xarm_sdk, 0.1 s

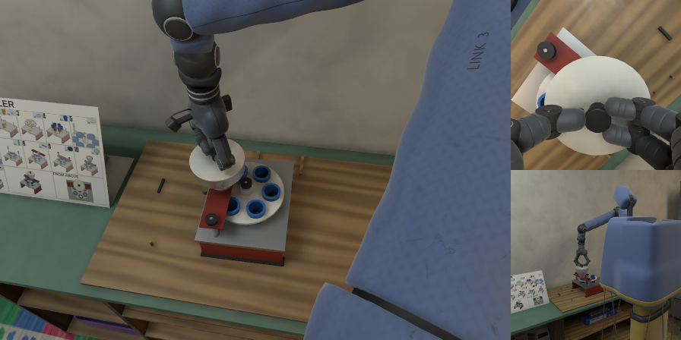R 668 -81 275, 0 0 -100, 87 50 0, 17, tips 0 -21 158, 15 18 160, -15 18 160. Camera 141 -215 907, 61 6 -79, 4 -100 -4
arm.set_servo_cartesian([667.6, -80.5, 275.3, -179.9, 0.1, 120.1])
arm.set_gripper_position(93)
arm.move_thumb(0.0, -21.1, 158.3)
arm.move_index(15.2, 18.1, 159.8)
arm.move_middle(-15.2, 18.0, 159.7)

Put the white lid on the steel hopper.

arm.set_servo_cartesian([667.2, -80.2, 277.6, -179.8, 0.1, 120.0])
arm.set_gripper_position(94)
arm.move_thumb(0.0, -22.1, 158.3)
arm.move_index(15.2, 19.1, 159.8)
arm.move_middle(-15.2, 19.0, 159.7)
